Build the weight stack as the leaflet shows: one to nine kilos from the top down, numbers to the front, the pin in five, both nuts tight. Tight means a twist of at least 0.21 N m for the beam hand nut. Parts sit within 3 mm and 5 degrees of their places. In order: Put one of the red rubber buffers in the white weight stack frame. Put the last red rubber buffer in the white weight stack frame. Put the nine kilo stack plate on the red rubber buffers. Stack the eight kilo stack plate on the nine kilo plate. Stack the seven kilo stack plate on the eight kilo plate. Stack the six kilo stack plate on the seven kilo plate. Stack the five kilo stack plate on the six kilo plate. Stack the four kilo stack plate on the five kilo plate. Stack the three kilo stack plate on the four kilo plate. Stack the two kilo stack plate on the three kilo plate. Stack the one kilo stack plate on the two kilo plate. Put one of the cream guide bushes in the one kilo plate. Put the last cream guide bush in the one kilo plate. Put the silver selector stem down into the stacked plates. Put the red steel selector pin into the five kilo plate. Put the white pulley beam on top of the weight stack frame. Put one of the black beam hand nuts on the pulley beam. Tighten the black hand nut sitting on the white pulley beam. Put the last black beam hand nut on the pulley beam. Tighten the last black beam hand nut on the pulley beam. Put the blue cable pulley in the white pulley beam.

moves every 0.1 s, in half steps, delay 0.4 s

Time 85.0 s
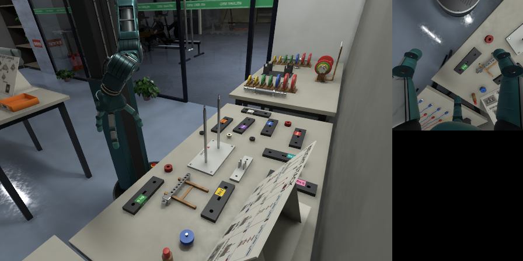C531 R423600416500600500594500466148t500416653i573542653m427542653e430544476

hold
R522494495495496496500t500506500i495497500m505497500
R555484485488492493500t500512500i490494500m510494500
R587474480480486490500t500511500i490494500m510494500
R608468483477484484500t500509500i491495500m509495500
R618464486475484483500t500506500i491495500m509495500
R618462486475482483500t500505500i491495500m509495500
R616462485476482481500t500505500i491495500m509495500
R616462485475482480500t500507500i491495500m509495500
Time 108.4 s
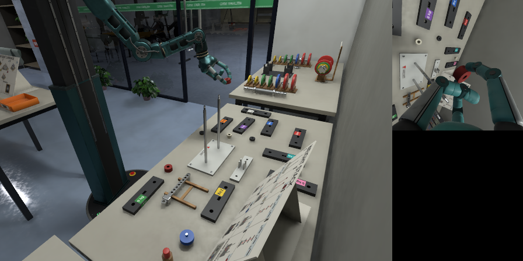C531 R527588507566563460545424454039t500530606i524514655m477513655e432549515

R494496465501510506500 B500500500
R490492429501518511500
R488486402503524515500
R488480389504530518500
R484470388502534514500
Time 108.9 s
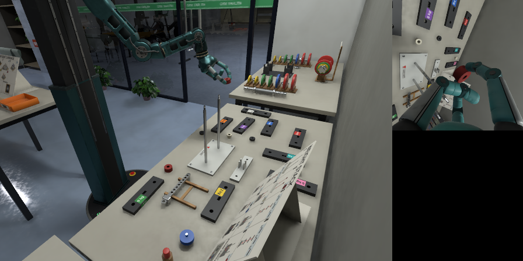C531 R527588507566563460545424454039t500530606i524514655m477513655e432549515

R476462392501534508500
R459466397501536506500
R443472401499536504500
R435478405499536502500
R436484409498534499500
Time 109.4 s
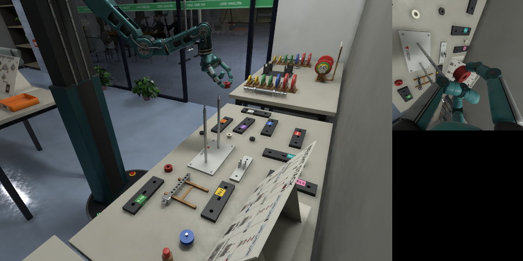C531 R523583481546572448542431442039t500530606i524514655m477513655e439544506

R440502427499528502500
R447522451499520507500
R467534477499510507500
R487536494502504504500
R496524502500502503500
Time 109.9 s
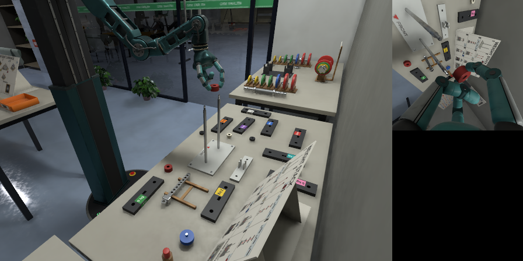C531 R508576454526573436522432430039t500530606i524514655m477513655e437544495

R499508502
hold
hold
R501504493
R500508484501498498500
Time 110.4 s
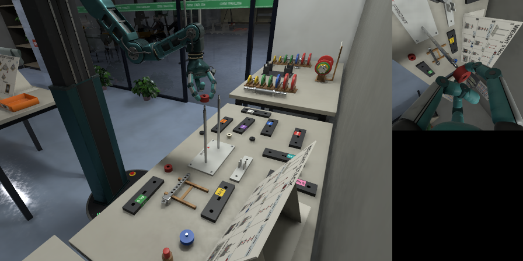C531 R500583447516574435518433428039t500530606i524514655m477513655e434546493

R501512486
R501516493
R500522497
R498528499
R499532502
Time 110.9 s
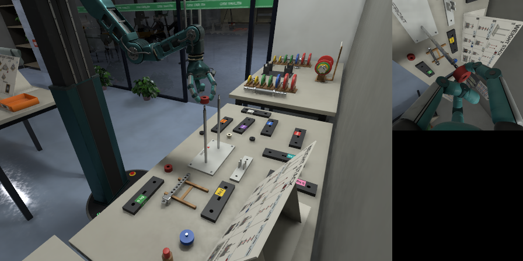C531 R500584446516574435518433428039t500530606i524514655m477513655e433546492

R499528502
R500518500
R500506500
hold
hold
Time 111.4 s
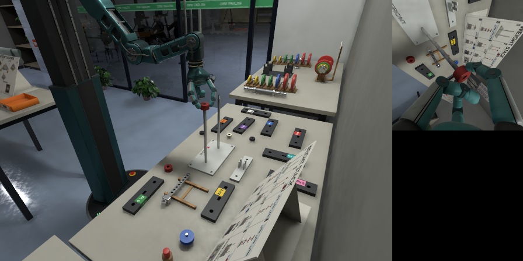C531 R500591445517574435518433428039t500530606i524514655m477513655e432547492

hold
R500506500e502506501
R500520500e502518501
R500532500e502532501
R500544500e500540500
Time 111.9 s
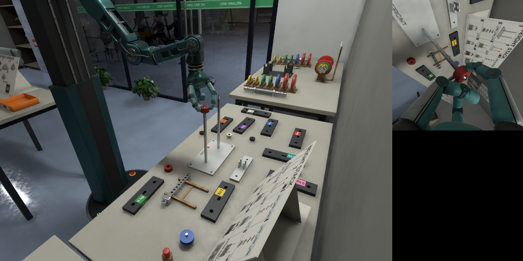C531 R499593445517574435518433428039t500530606i524514655m477513655e432547492

R500550500e500542500
R500548500e500540500
R500538500e500538500
R500536500e500538500
R500538500e502538501
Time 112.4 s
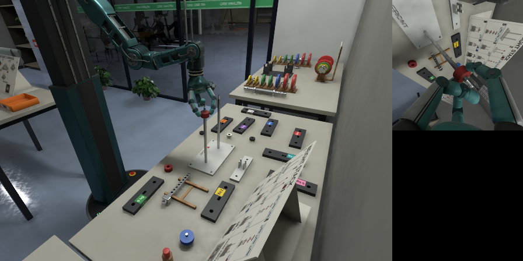C531 R499600445517574435518433428039t500530606i524514655m477513655e432554492

R500538500e502538501
R500536500e502538501
R500536500e502538501
R500538500e502538501
R500538500e502538501
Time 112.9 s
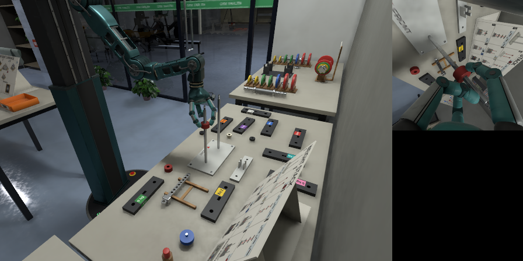C531 R499612445517574435518433428039t500530606i524514655m477513655e432564492

R500536500e503538500
R500534500e503538500
R500528500e503538500
R500516500e503526500
hold
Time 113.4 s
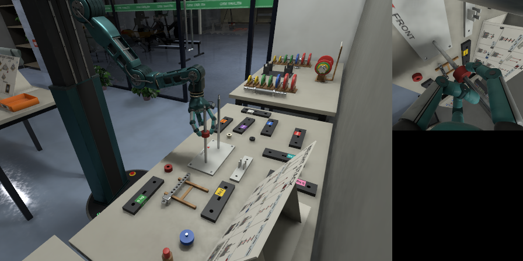C531 R499622445517574435518433428039t500530606i524514655m477513655e432575492

hold
hold
hold
R500534500
R500570500
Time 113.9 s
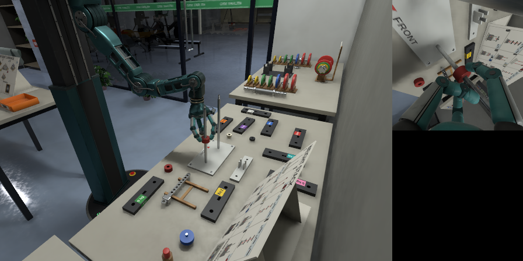C531 R499628445517574435518433428039t500530606i524514655m477513655e432582492

R500590500
R502590501
R500578500
R500562500
R500544500
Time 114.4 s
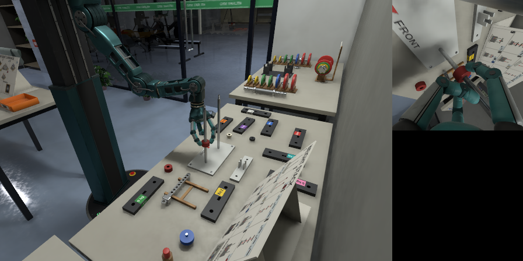C531 R499635445516574435518433428039t500530606i523514655m477513655e431583492

R500530500
R500518500
hold
hold
Ri508505500m492505500
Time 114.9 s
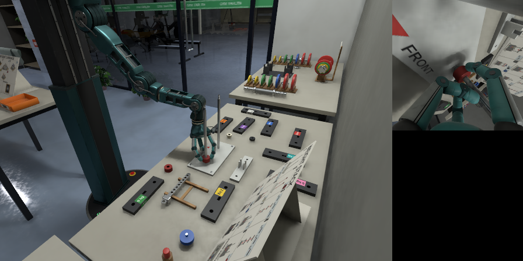C531 R499655445516574435518433428039t500530606i523514655m477513655e434580491

Ri511507500m489507500
hold
Ri509505499m491505499
Ri502501498m497502498
Rm500500498
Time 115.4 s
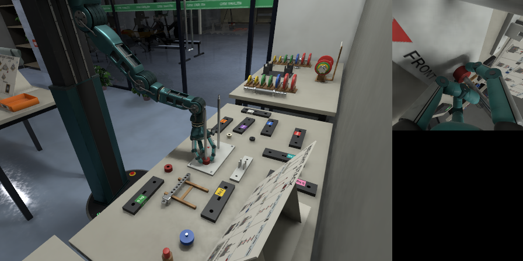C531 R499657445517574435518433428040t500530606i524514655m476514655e435580491

Ri498499499
hold
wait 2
R496486518
R492470537
R486462550
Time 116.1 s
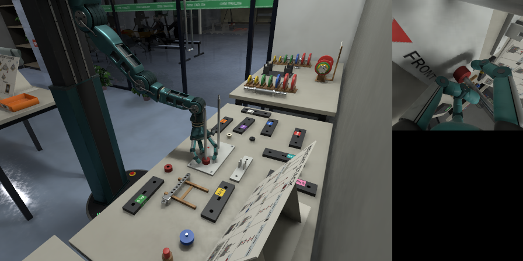C531 R500657445517574435518433428055t500530606i534519653m466519653e435580491

R484458556
R486464550
R490474538
R495488519
hold
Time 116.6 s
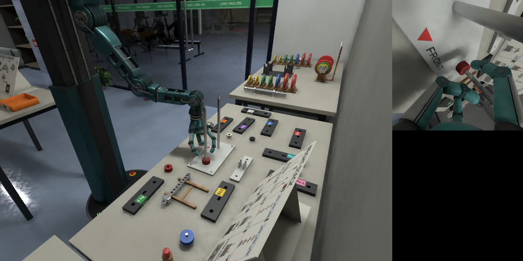C531 R497650453517574435518433428055t500530606i534519653m466519653e430585496

hold
R500500500
R499492502e502494501
R500480503e502480501
R500468500e503466500
R500458500e501458498
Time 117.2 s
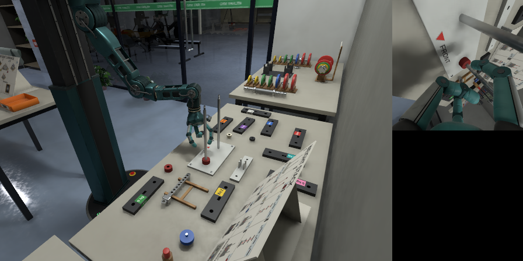C531 R496646459517574435518433428055t500530606i534519653m466519653e425588500

R500448500e500456500
R500446500e500456500
R500452500e500456500
R500456500e500456500
R500458500e500456500
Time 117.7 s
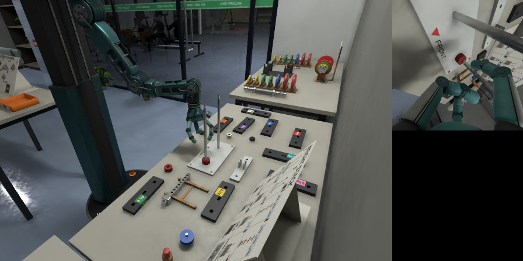C531 R496639460517574435518433428055t500530606i534519653m466519653e425582500

R500458500e500456500
R500458500e500456500
R500456500e500456500
R500458500e501456498
R500458500e500456500
